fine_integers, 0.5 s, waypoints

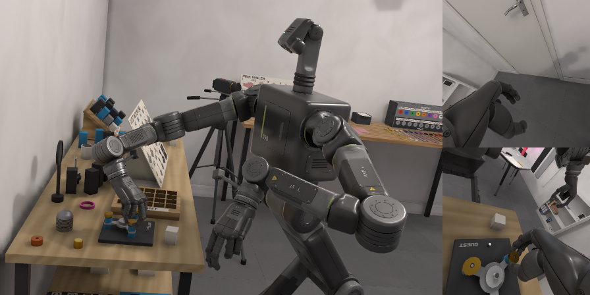R 483 -36 65, 0 0 -100, -57 82 0, 18, tips 14 30 124, 25 63 126, 6 63 124, -10 40 62, -21 40 55. L 359 323 133, 0 0 -100, -81 -59 0, 45, tips 15 -17 124, 24 -77 126, 7 -76 126, -10 -40 66, -22 -39 60. Base. Camera 832 1214 690, -42 -87 -27, -91 40 14
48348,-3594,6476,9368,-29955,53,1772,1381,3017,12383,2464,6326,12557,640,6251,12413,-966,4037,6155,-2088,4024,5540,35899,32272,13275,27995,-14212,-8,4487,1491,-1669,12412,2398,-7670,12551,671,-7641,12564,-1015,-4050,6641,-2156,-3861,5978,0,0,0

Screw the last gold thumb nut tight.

48264,-3628,6501,-5115,-30974,2,265,1844,4942,11801,2256,5268,12226,545,5622,12186,-958,4128,5736,-2118,4132,5165,35850,32230,13313,27998,-14212,-13,4510,1498,-1679,12414,2397,-7616,12480,669,-7638,12499,-1018,-4056,6648,-2132,-3858,5983,-3,-1,2
